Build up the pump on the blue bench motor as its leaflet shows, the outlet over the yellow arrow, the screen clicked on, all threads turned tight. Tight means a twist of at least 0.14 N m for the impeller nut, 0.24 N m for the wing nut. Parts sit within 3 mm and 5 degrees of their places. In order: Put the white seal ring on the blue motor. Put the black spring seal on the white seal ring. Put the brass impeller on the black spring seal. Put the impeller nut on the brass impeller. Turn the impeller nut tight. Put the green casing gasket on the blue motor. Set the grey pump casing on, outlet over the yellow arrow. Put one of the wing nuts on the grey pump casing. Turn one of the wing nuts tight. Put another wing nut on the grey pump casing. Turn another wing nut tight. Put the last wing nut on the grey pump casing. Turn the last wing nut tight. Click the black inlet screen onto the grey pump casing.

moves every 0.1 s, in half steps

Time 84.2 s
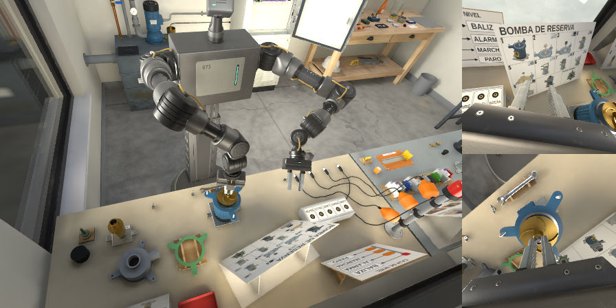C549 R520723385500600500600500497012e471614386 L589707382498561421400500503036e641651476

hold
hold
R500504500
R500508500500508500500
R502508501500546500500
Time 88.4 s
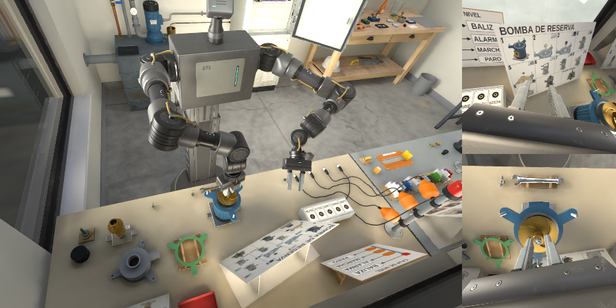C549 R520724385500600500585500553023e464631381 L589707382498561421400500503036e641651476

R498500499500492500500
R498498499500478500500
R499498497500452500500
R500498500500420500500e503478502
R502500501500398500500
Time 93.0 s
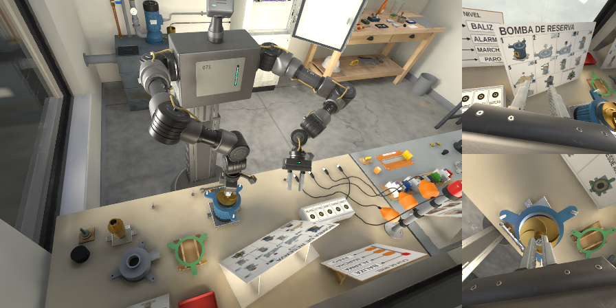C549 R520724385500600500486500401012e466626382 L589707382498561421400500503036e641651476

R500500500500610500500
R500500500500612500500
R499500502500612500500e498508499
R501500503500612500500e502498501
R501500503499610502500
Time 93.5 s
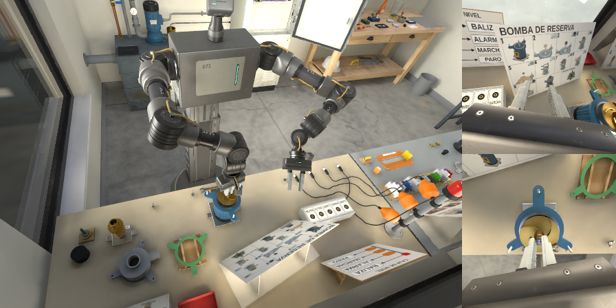C549 R520724384500600500409500458012e465630381 L589707381498561421400500503036e641651476

R501500503500612500500e503498502
R501500503500612500500
R501500503500612500500e500496500
R502500501503612499500e498502499
R502500501503612499500e502498501
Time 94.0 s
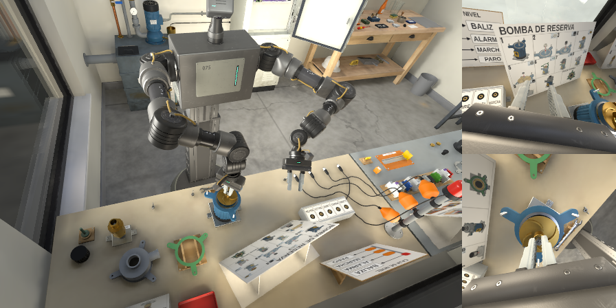C549 R520724384500600500416500555012e465630381 L588708382498561421400500503036e641651476

R502500501500612500500e498500499
R503500502500612500500e500506500
R503500502500614500500e498498499
R503500502500612500500
R503500502500610500500e498498499
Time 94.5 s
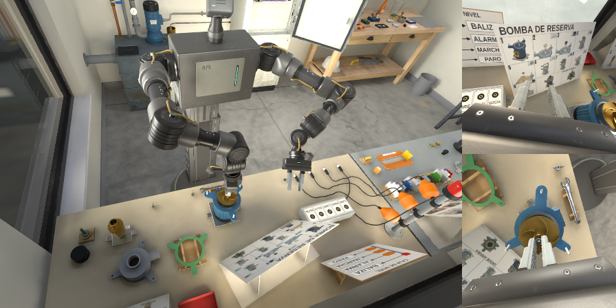C549 R520724385500600500502500600012e465631381 L588708382498561421400500503036e641651476

R503500499501612498500e498496499
R503500499500612500500
R503500499500614500500
R503500499501588498500
R503500499501544498500
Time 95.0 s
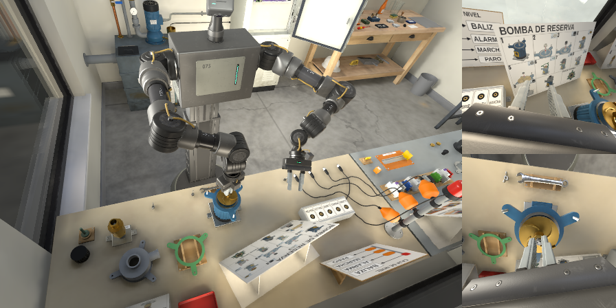C549 R520724385500600500582500557012e464634380 L588707382498561421400500503036e641651476

hold
R503500499498502499500
hold
hold
hold
R503500499500498500511
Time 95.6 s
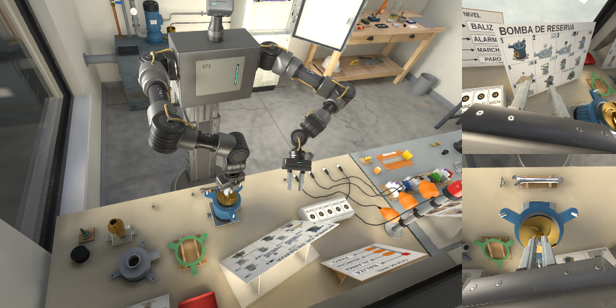C549 R520724385500600500586500551012e464634380 L588707382498561421400500503036e641651476

hold
hold
hold
R500500500500492500500
R497498501501476498500
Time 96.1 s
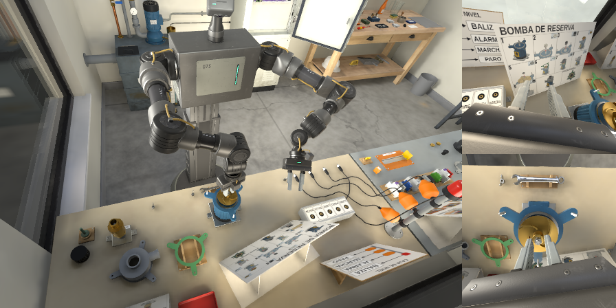C549 R520724385500600500583500555023e464634380 L589707382498561421400500503036e641651476

R497498501501450498500
R500498500500420500500e504476500
R500500500498400499500
R500498500498392499500
R499500502500390500500e508476505
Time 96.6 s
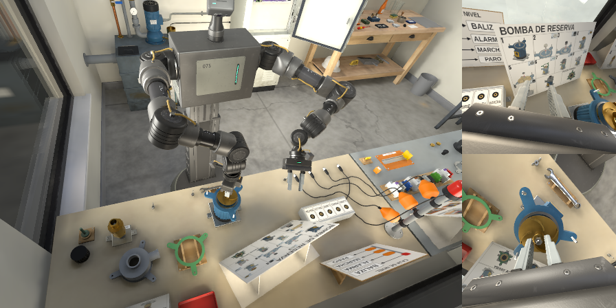C549 R520724385500600500520500598023e465630381 L589708382498561421400500503036e641651476

R500498500500390500500
R500500500500392500500
R501498498500392500500e512472507
R500500500500392500500
R500500500498392499500
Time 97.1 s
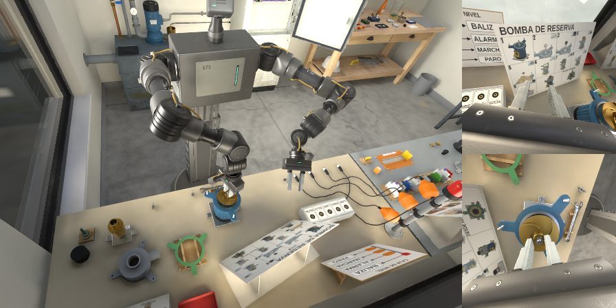C549 R520724385500600500430500571023e468623383 L589707382498561421400500503036e641651476

R499500502500390500500
R499500502500392500500e517474511
R500500500500390500500
R500500500500392500500e504484505
R500500500500392500500
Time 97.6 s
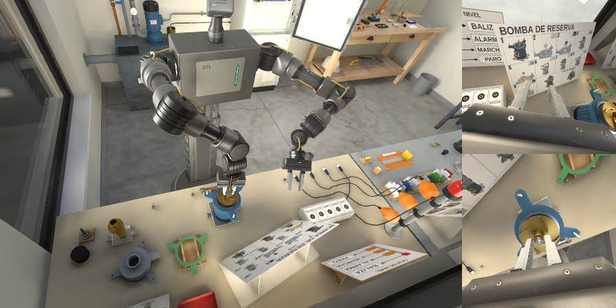C549 R520724385500600500402500481023e471617385 L589708382498561421400500503036e641651476

R500498500500392500500e498502499
R500498500501390498500
R498502499501392498500e495504497
R498500499498392499500
R500500500498394499500e498502499
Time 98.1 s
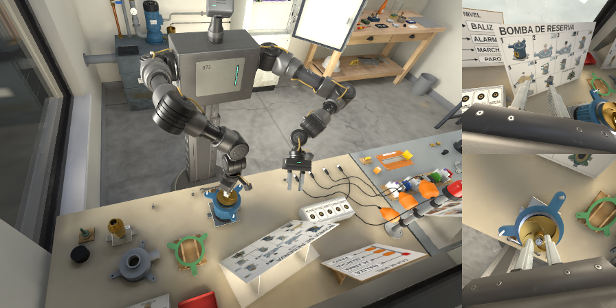C549 R520724384500600500461500408023e471617385 L588707382498561421400500503036e641651476

R502498501500390500500
R499500502500390500500e495506497
R500500500500390500500
R498502499500392500500e495504497
R500500500500392500500
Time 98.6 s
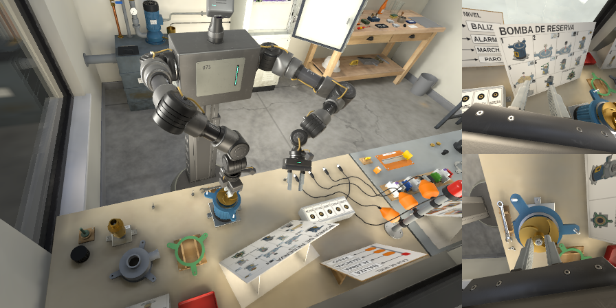C549 R520724385500600500555500417023e471617385 L589707382498561421400500503036e641651476

R499500502500390500500e497504498
R500498500500416500500
R500500500500458500500
R501500498500488500500
R500500500
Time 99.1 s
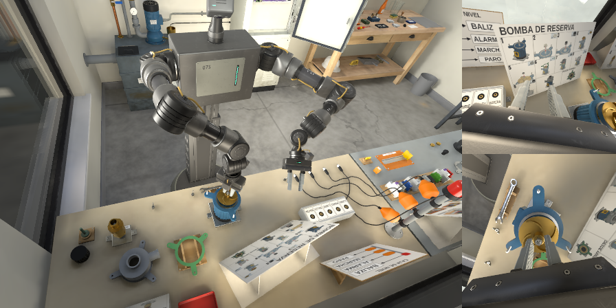C549 R520724384500600500588500452023e471617385 L588707382498561421400500503036e641651476

R499500502500500500477
hold
hold
hold
R501500498500524500500
